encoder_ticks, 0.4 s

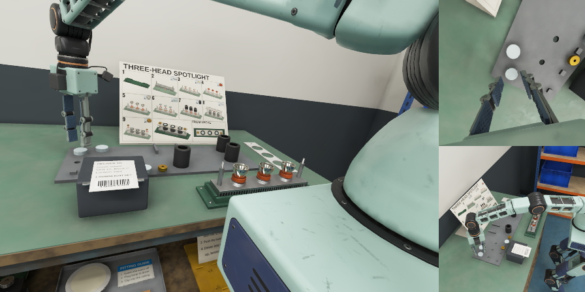R joints -33 71 -13 39 13 71 75, 633 336 61, 0 -1 -100, -76 -65 1, 44. Torso joints 363. Base. Camera -36 254 291, 83 -45 -33, -42 -90 15
1668,2855,1901,2494,2193,2858,2896,44,363,0,0,2048

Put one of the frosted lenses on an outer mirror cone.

1671,2869,1902,2489,2193,2847,2894,44,363,0,0,2048
